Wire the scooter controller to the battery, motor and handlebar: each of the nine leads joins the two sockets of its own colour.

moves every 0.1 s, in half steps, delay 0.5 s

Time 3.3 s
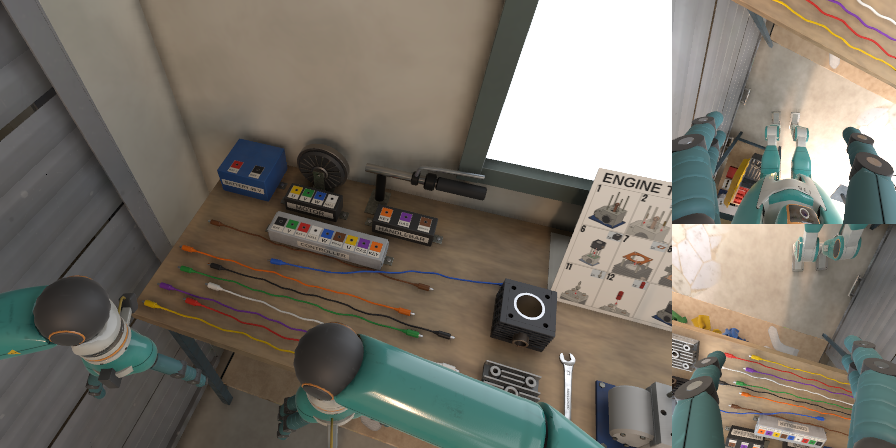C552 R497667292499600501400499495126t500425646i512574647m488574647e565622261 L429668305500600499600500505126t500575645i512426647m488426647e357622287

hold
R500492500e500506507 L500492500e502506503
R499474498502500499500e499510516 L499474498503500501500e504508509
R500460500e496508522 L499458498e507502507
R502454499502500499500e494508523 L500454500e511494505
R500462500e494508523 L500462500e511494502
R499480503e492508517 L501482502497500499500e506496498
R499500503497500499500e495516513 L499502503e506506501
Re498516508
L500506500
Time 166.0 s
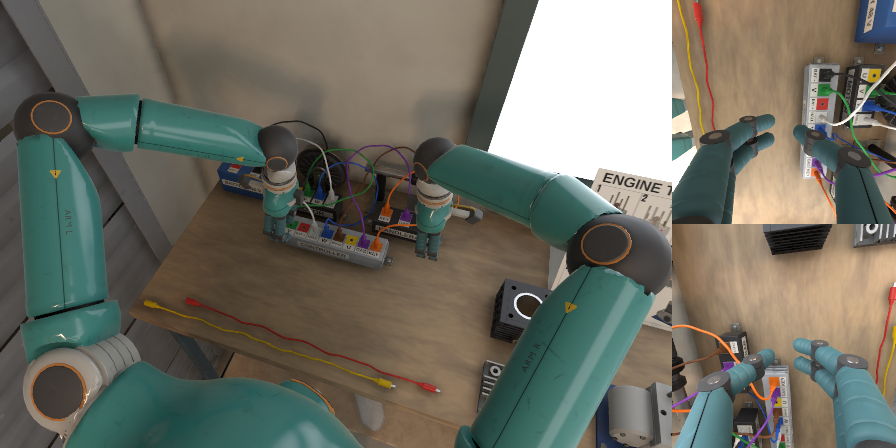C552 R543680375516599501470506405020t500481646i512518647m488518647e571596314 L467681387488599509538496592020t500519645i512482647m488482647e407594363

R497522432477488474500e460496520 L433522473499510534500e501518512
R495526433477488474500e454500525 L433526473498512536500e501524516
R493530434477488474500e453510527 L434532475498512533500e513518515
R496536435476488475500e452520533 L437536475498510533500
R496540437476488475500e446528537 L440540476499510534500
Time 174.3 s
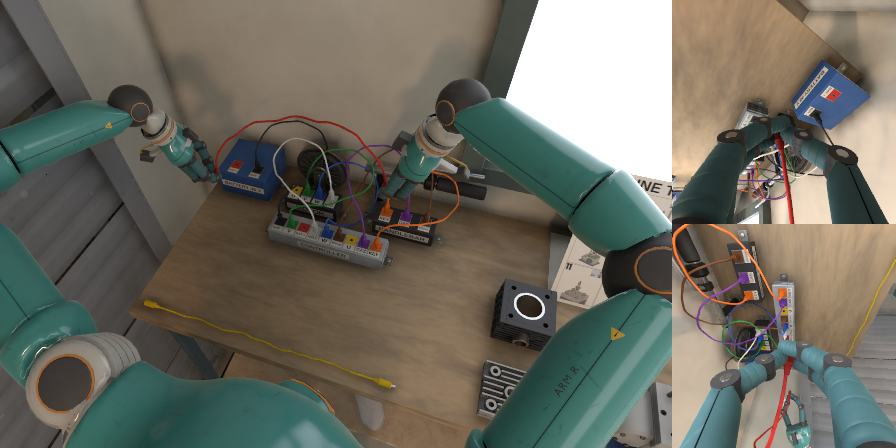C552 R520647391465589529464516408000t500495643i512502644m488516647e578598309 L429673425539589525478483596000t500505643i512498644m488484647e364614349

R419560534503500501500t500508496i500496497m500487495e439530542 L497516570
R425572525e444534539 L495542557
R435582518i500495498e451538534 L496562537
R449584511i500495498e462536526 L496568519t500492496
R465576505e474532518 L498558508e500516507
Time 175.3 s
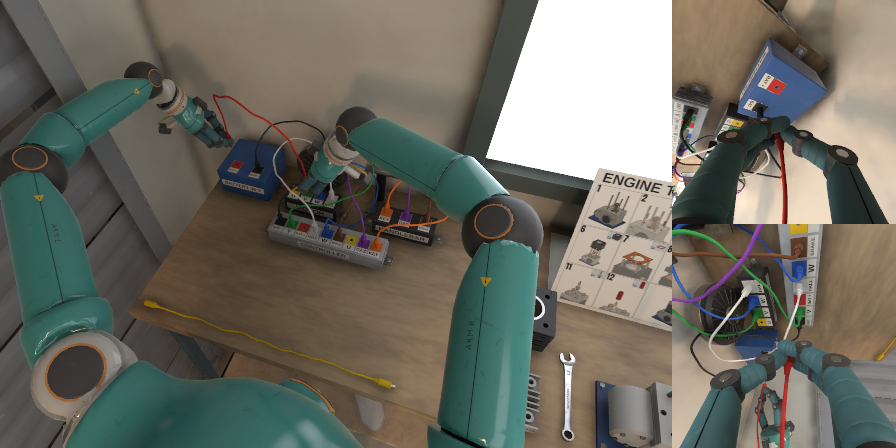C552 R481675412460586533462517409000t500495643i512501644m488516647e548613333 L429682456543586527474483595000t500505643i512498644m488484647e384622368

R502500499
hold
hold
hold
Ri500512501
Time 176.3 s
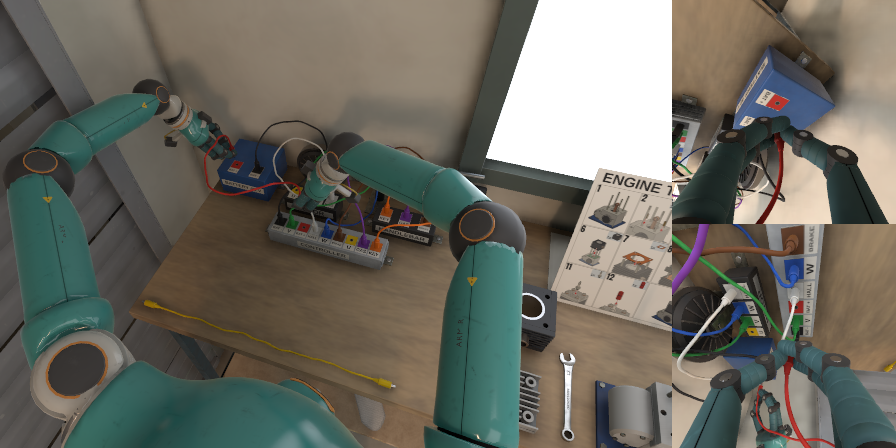C552 R479684412460586533462517409000t500495643i512501644m488516647e547616335 L429689456543586528474482595000t500505643i512498644m488484647e384623369

hold
hold
hold
hold
R500520500
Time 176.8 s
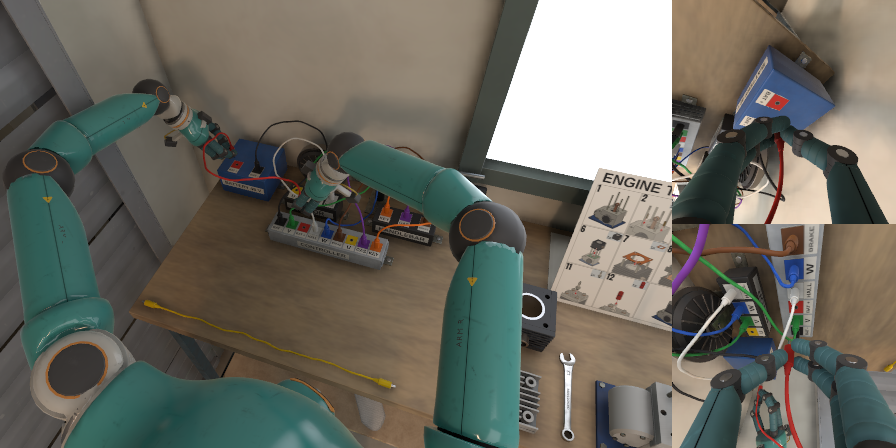C552 R479684412460586533462517409004t500496643i512518646m488516647e547616335 L429689456543586528474482595000t500505643i512498644m488484647e384623369

R500538500
R500548500
R501544502e495518506
R500538500
R500526500
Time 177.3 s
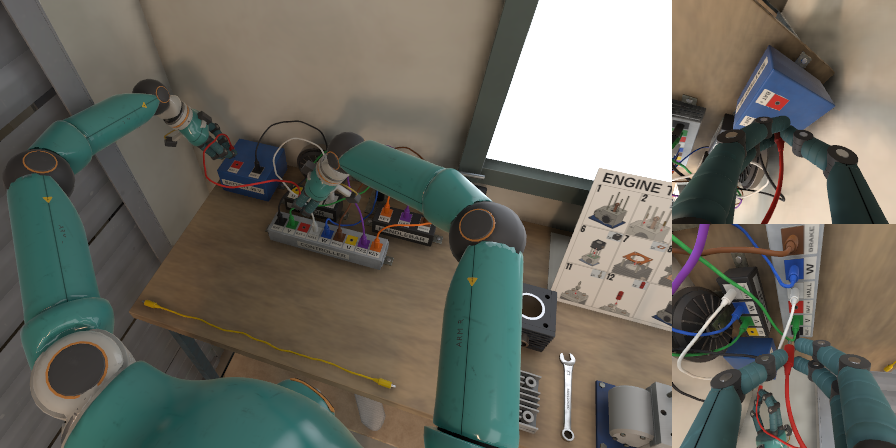C552 R479684412460586533462517409005t500496643i512520647m488516647e547617335 L429689456543586528474482595000t500505643i512498644m488484647e384623369

R502514499
hold
hold
hold
hold
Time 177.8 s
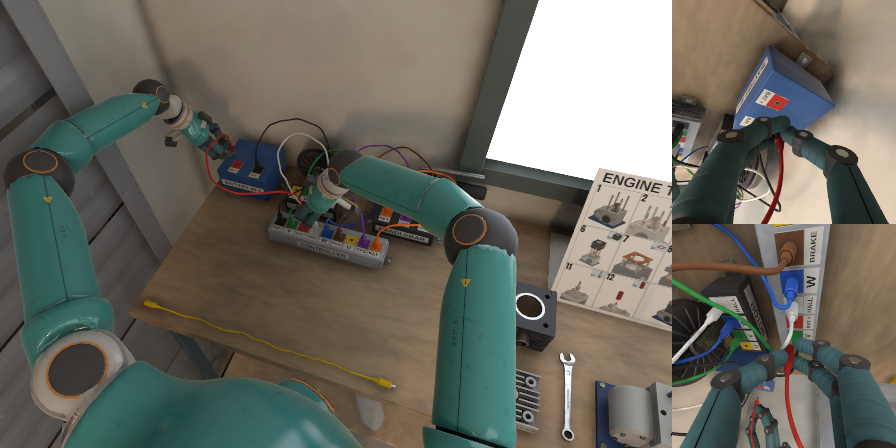C552 R479695412460586533462517409005t500495643i512520647m488516647e546622336 L429689456543586528474482595000t500505643i512498644m488484647e384623369

hold
hold
hold
hold
Li500489503
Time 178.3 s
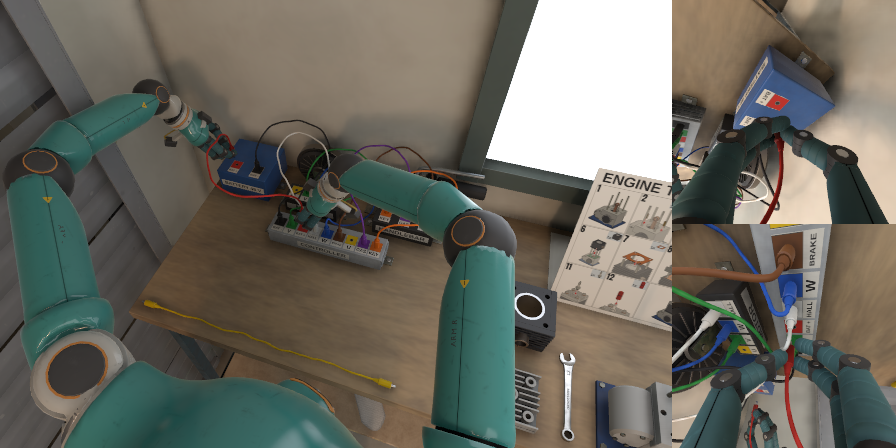C552 R479696412460586533462517409005t500495643i512520647m488516647e547623336 L429689456543586528474482595000t500505643i512498644m488484647e384623369

Li500488502
Lt500492496i500488502
Li500488501
hold
hold
Li500498500
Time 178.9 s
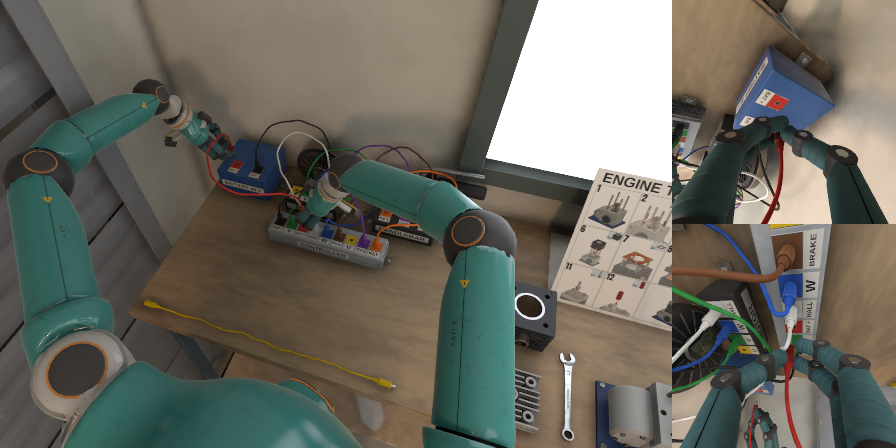C552 R479696412460586533462517409005t500495643i512520647m488516647e547623336 L429689456543586528474482595000t500504642i512492646m488484647e384623369

hold
hold
R497512499496500501500 L498510504494500495500
R496522501493500500500 L497520507490500492500
R497528502 L497526507491500494500
R498524501497500499500 L501522504
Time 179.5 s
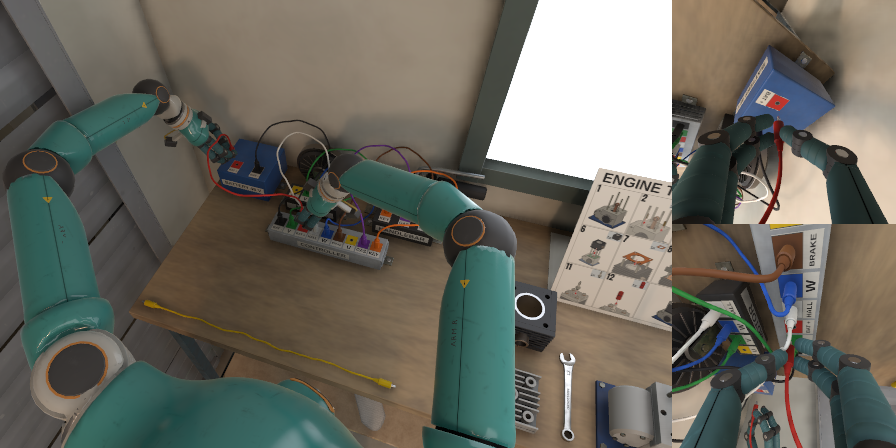C552 R479696412460586533462517409005t500495643i512520647m488516647e547623336 L429689456543586528474482595004t500504642i512481647m488484647e384623369

R499520498498500501500 L500520500
R500516500 L500516500
R501518502 L500514500
R502520499 L501516502
R502514499 L500512500
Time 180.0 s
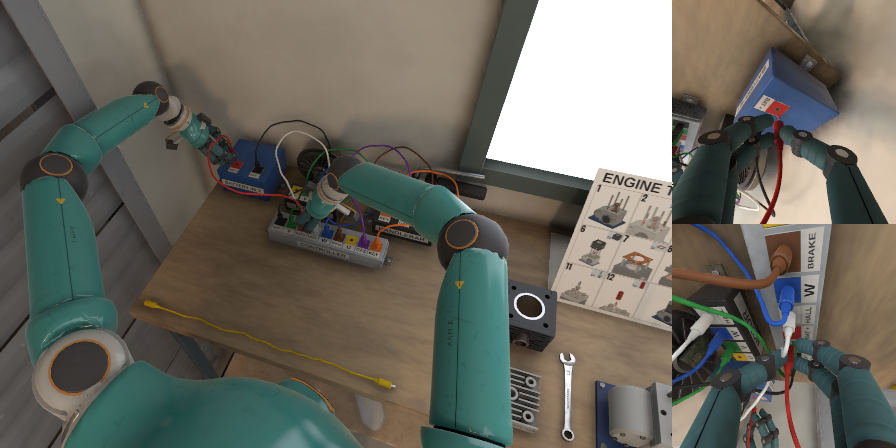C552 R478701412460587530462514409005t500496642i512520647m488516647e545627338 L429693457547585523473489596004t500504642i512481647m488484647e387628371

hold
hold
hold
hold
hold
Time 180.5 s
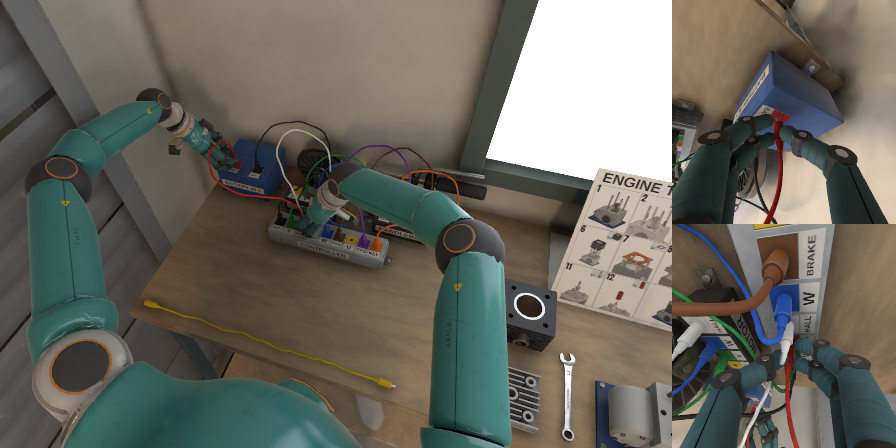C552 R478704412459586530462514409004t500496642i512520647m488516647e545630338 L429696457547585523473489596004t500504642i512481647m488484647e387630371

hold
hold
R502518503 L498518504
R503528505e492510503 L498528504
R504526502e495508503 L498526504
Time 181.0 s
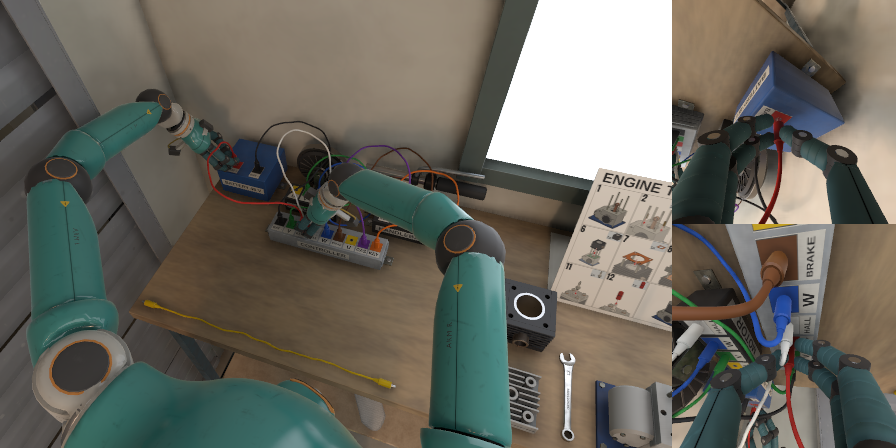C552 R478704412459586530462514409004t500496642i512520647m488516647e545630338 L429697457547585523473489596004t500504642i512481647m488484647e387630371

hold
Li500499501
Ri500502501 Li500498501
Ri500502502
Ri500503502 Li500498502
Ri500504502 Li500497502
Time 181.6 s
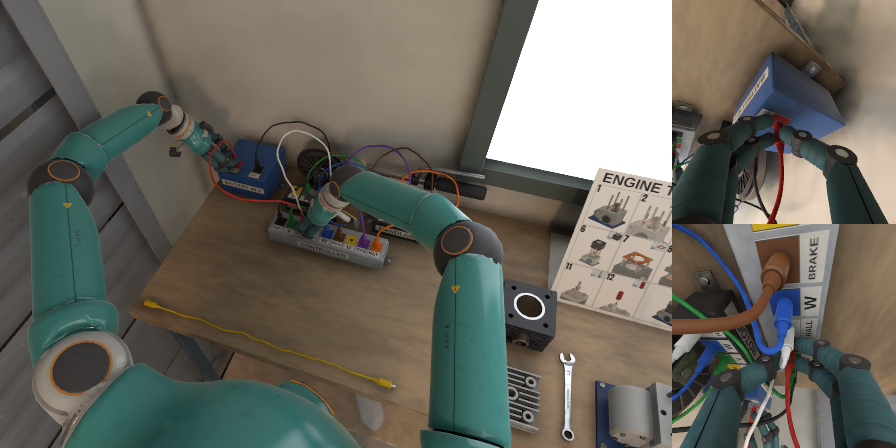C552 R478705412459586530461514409004t500497642i512519646m488516647e545630338 L429698457548585524473489596003t500503642i512481646m488484647e388632372

hold
hold
R502514503t500487503i500497500m500500499 L498514504t500495498i500499500m500509497
R502508503t500481504 L498506504t500498499i500499500m500503499
R502504503t500480504 L498504504t500501500m500499500
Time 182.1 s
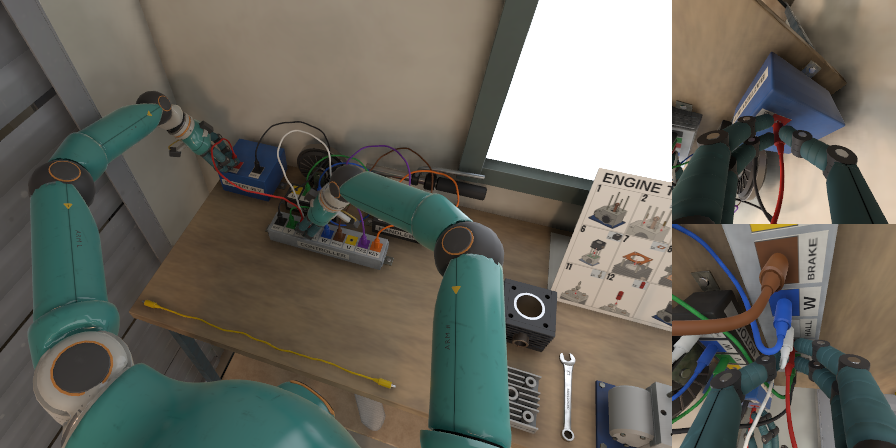C552 R478705412459586530461513409004t500497642i512519646m488516647e545630338 L429698457548585524473489596004t500503642i512481646m488484647e388632372

R502502503t500485504 L498502501t500502500i500498500m500498500
R500494500505500497500t500489503i500498501 L501494497505500504500t500503500i500498500
R496486498507500493500i500500501 L504486495508500509500
R495482496509500492500t500495502i500501500 L507480493511500512500i500499500
R495484496508500494500t500498501 L507482493510500510500i500503500m500501500
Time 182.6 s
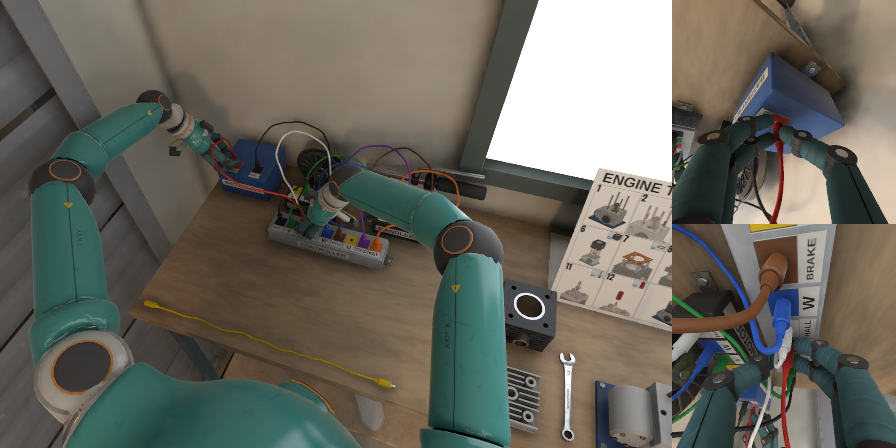C552 R478705412459587529462513409016t500483644i512517646m488517646e545630338 L429698457547585523473489596005t500504642i512480647m488482647e388632372

R496490498505500497500t500501500 L504488495506500505500i500505500
Rt500504499 Lt500505501
Rt500507498
Rt500507498 Lt500505502
Rt500505499 Lt500505502m500501499
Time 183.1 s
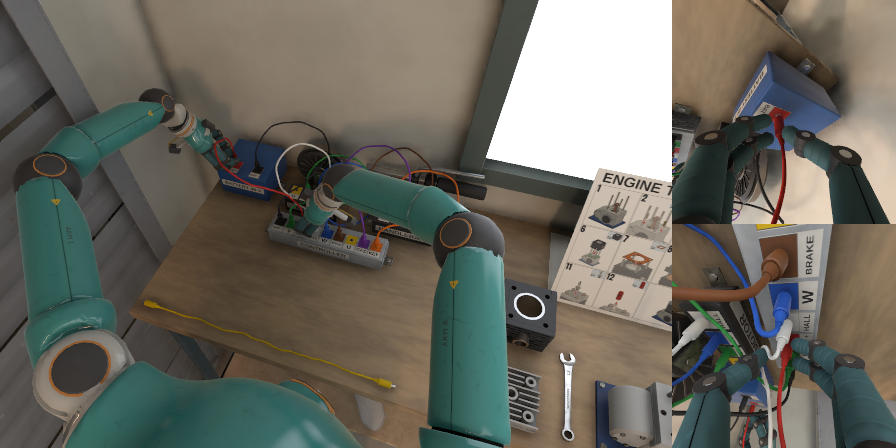C552 R478702411464587534463520409025t500474647i512516647m488517646e544624337 L430694456541586529474480595009t500507642i512479647m488481647e384625369

Lt500505502
L499504498t500505501
Lt500503501
Lt500502501
hold
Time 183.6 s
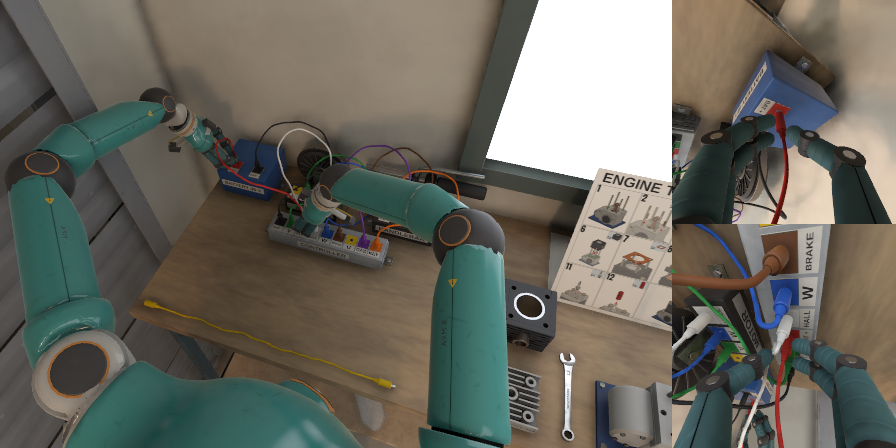C552 R477701411465587535463521410018t500481645i512517647m488517646e543623337 L430693456540586530474479594012t500512644i512483647m488482647e384625369

hold
hold
hold
hold
hold
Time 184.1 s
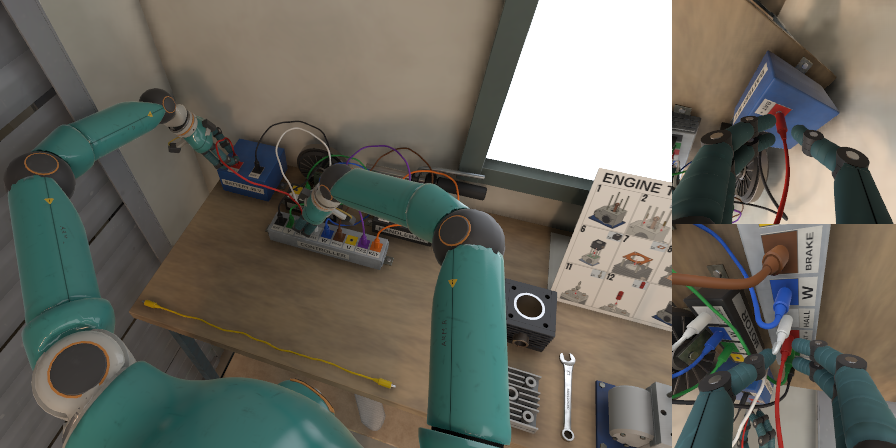C552 R477701411465587535463521410017t500482645i512517647m488517646e543623337 L430693455541586530474479594017t500517645i512483647m488483646e383625369

hold
R503500501t500505500i500495500m500496500 L503500501t500495500i500505500m500504500
R504500499501500502500 L504500502
Rt500505500i500495500m500496500 Lt500495500i500505500m500504500
Rt500505500i500495500m500496500 Lt500495500i500505500m500505500
Rt500505500i500495500m500496500 L502502499t500495500i500505500
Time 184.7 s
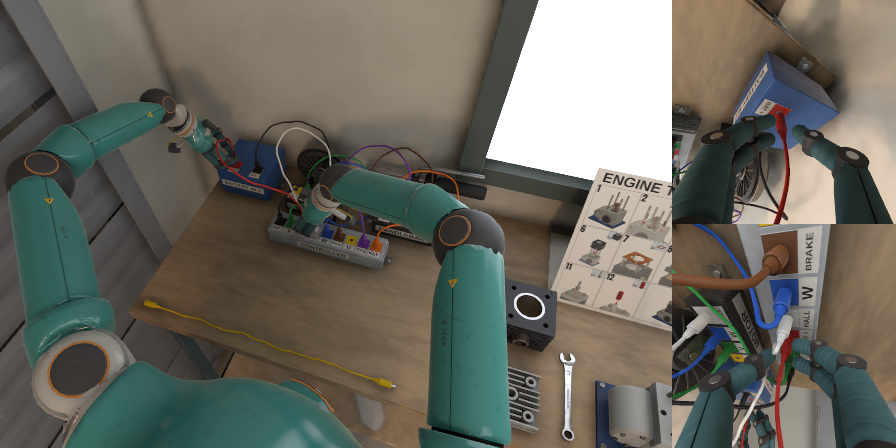C552 R477701411465587535463521410017t500482645i512517647m488517646e543623337 L430694456540586530474479594017t500517646i512483647m488483646e383625369

Rt500505500i500495500m500496500 Lt500495500i500505500m500505500
R499502498t500505500i500495500m500496500 L499502498t500495500i500505500m500505500
R499504498t500505500i500495500m500496500 L497504499t500499500i500502500m500501500
R499508498t500501500i500494500m500501500 L497508499t500491495i500506497m500507497
R499512498i500494499m500501500 L497512499t500483490i500512494m500513493
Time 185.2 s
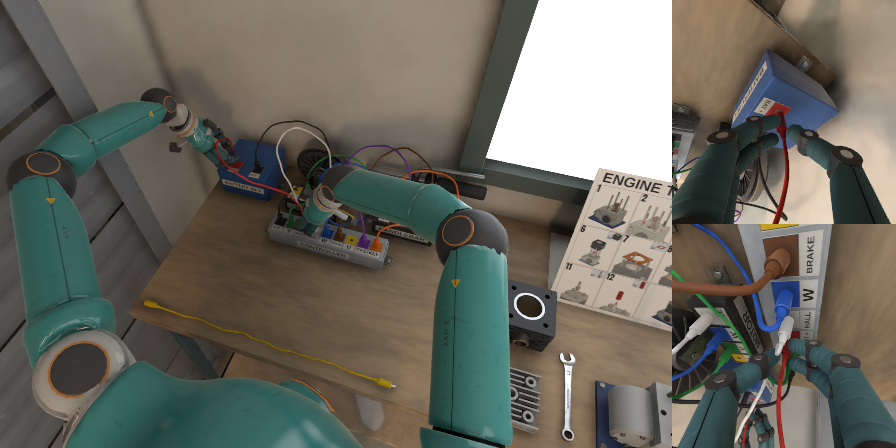C552 R478701411464586535463521410005t500489646i512511647m488512646e544623337 L430693456540586530474479594005t500511646i512489647m488488646e384625369

R500516500t500508496i500495497m500495498 L500516500t500476485i500517490m500520490
R500516500t500513494i500493496m500491497 L500520500t500477487i500514493m500519491
R500520500t500509497i500497498m500494498 L497524499
R500524500 L496530501t500479488
R501528502e493512505 L496534501
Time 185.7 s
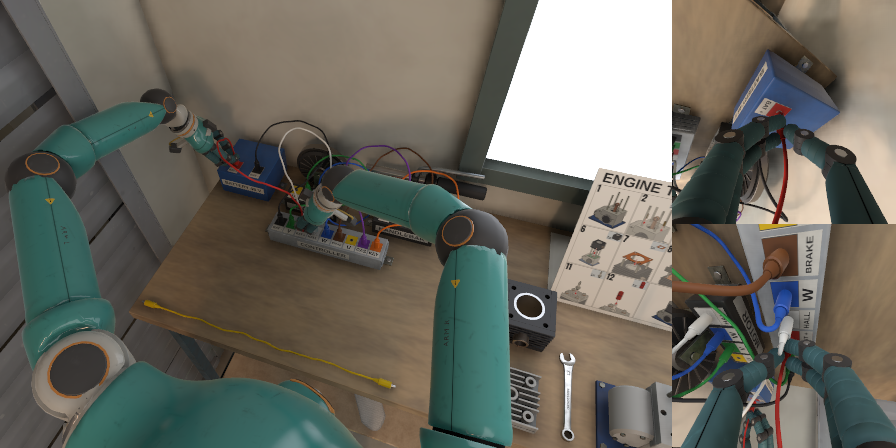C552 R478702411464586536463522410000t500491647i512505647m488509647e544623337 L430694456541586530474479594000t500507645i512496646m488491647e384625369

R500532500e493514505 L497536502
R502532499e495512503 L497534499498500504500
hold
hold
R500532500
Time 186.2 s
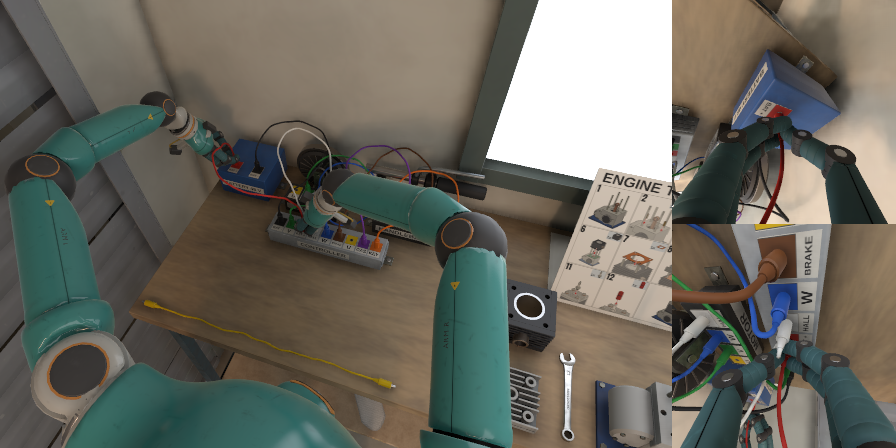C552 R478703411463586537462522410000t500493646i512503646m488509647e544624337 L430695456542585531474478594000t500505644i512500644m488491646e384626369

hold
hold
hold
hold
R500518500t500506497i500498499m500495498 L494520499t500481490i500509495m500517493
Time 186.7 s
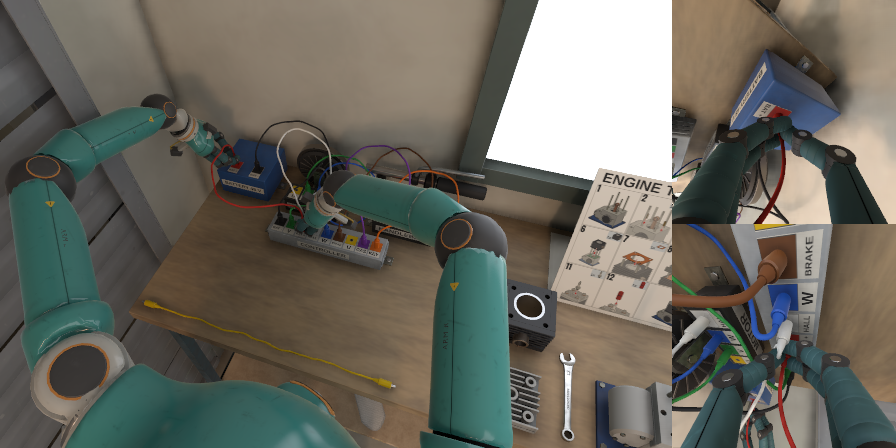C552 R478703411463585537462523410000t500493646i512503646m488509647e544624337 L430695456542585532473477594000t500505644i512500644m488491646e383626369

R500508500t500500499i500504500m500499499 L494508499t500492495i500500498m500508496
R500504500t500493500i500511501m500505500 L496506498t500506500i500488502m500497499
R500502500t500490500i500513501m500507500 L497504499t500512502i500484503m500493501
R500500500t500489501i500511501m500507501 L497500499t500513502m500492501
R498496501t500491500i500506500 L500496500t500511502m500493501
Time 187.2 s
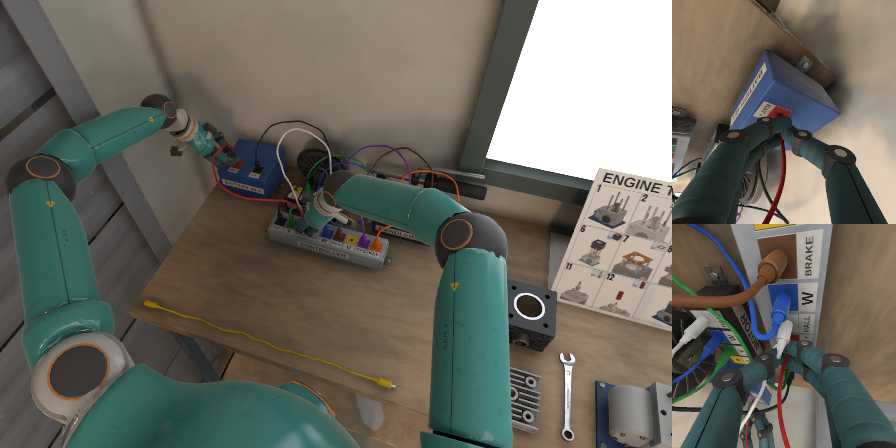C552 R478703411463585537462523410000t500493646i512503646m488510647e544624337 L430695456542585532473477594000t500505644i512500644m488491646e383626369

R498494501t500496500m500502500 L502496499t500504501m500497501
R500496500t500501500 L502496499
R500498500t500502500 Lt500499500m500501500
hold
hold
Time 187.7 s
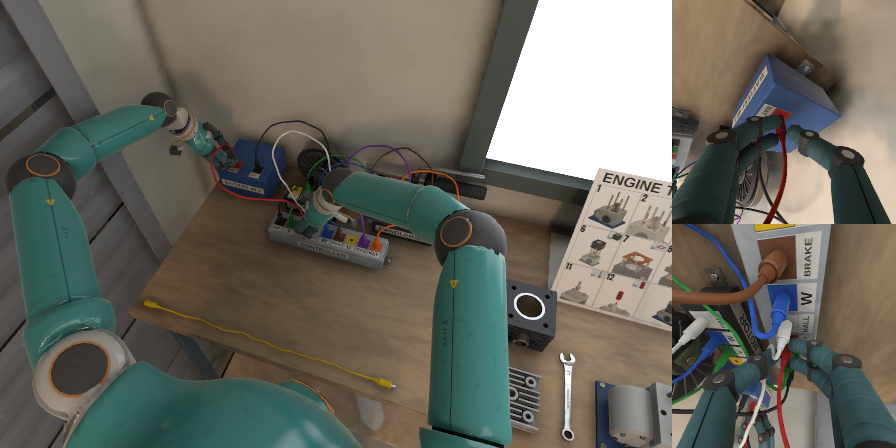C552 R478703411464586535463521410015t500483646i512515647m488516647e544623337 L430695456540586531474479594014t500516645i512486646m488484647e383625369

hold
hold
R499504498
R499506498
hold
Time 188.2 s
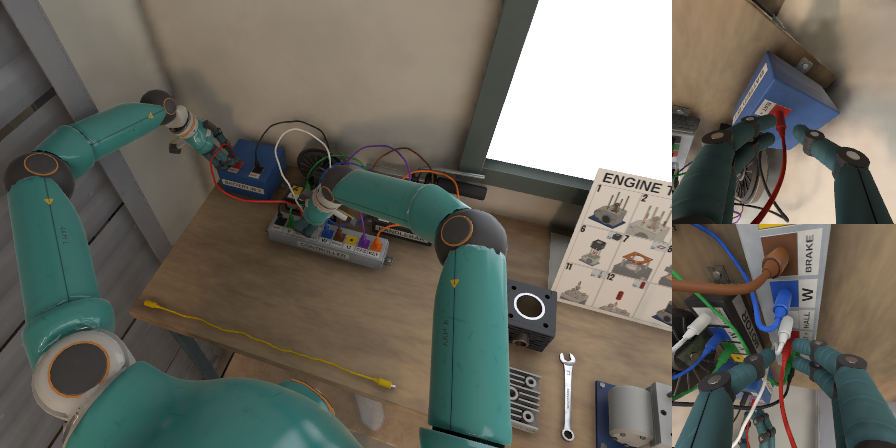C552 R478702411464586535463522410018t500482646i512517647m488517646e544623337 L430694456540586531474479594017t500518646i512484647m488483647e383625369

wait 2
R505484494t500499500i500501500m500501500 L495484493t500501500i500498500m500499500e497482495
R513464486 L488466486e486476487
R520450476497498495500 L481452476499502506500e481470479
R523450467490496490500 L475454467495506513500
R525450459488494482500 L472458456494512523500
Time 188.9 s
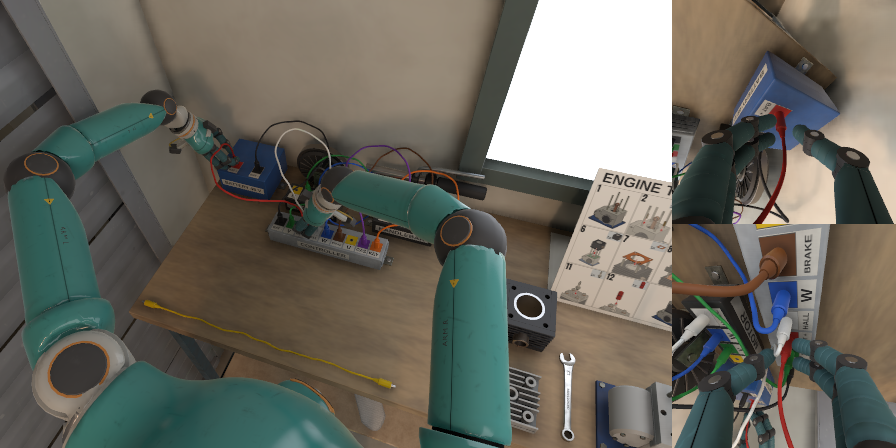C552 R478702411464586535463521410018t500482646i512517647m488517646e544623337 L430694456540586531474479594017t500518646i512484647m488483647e383625369

R530456452483492475500 L471468447493516529500
R530460448481492472500 L474472440493516532500
R529466444481492472500e486456483 L474482438492516535500e489484488
R531474440481492472500e486458483 L473488436492516535500e487476477
R533480438481492472500e489466484 L473494433491516533500e487474477
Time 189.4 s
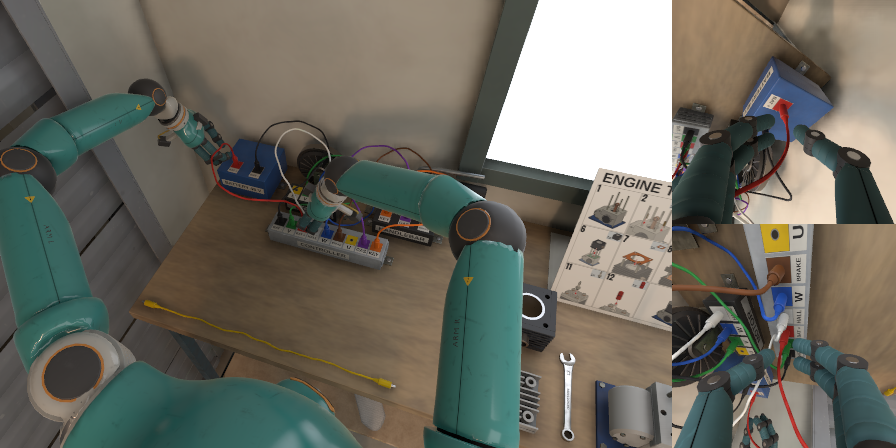C552 R482691405468589531465520408019t500481646i512518647m488518647e548612333 L425684450535589528479479595020t500519646i512482647m488482647e378616363

R531480440482490474500e489466484 L476492434493518532500e487476477
R533494436481490472500 L477508431491518533500e487492485
R531496435481492472500 L478506433491516533500e484502487
R529498436481492472500 L479506434492516535500e486504490
R531506435481492472500 L478514433492516535500e489502491
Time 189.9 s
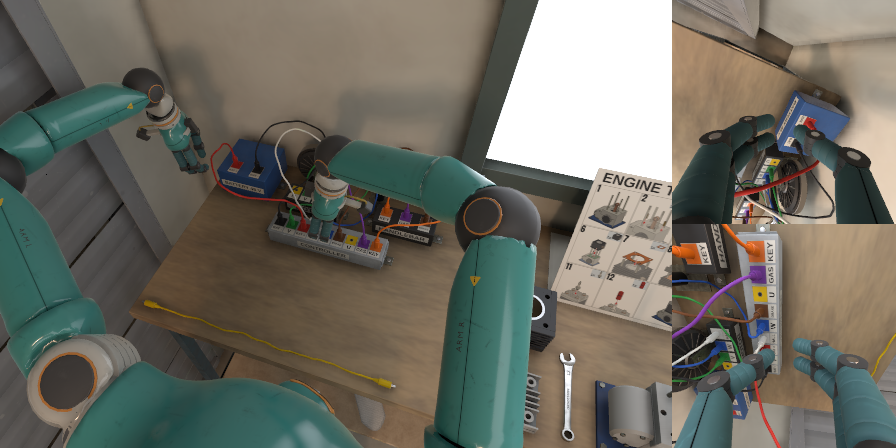C552 R491682389491599513477511403019t500481646i512518647m488518647e545600328 L417678433510598519500481598020t500519646i512482647m488482647e374609356

R530508434482492471500 L480516432491516533500e493500493
R530510434482492471500 L481518433491516533500e497498495
R528514435481492472500 L481520433491516533500e500500500
R526520436482492474500 L481524433491516533500e499512506
R527522437482492474500 L482526435492516535500e501510509
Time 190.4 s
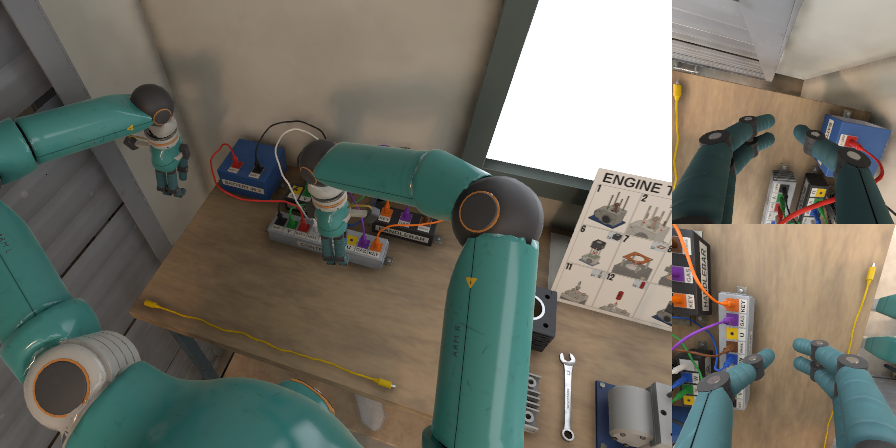C552 R500680371516599497487499401019t500481646i512518647m488518647e542594325 L410679414481597514521490597020t500519646i512482647m488482647e369608353

R527526437481492472500 L482530435492516535500e512504514
R526530439481492472500 L485532435491516533500e521500520
R527536440481492472500 L484536438491516533500e528504527
R524538443482492474500 L484540441493516532500e534506532
R521546446482492474500 L485546443493516532500
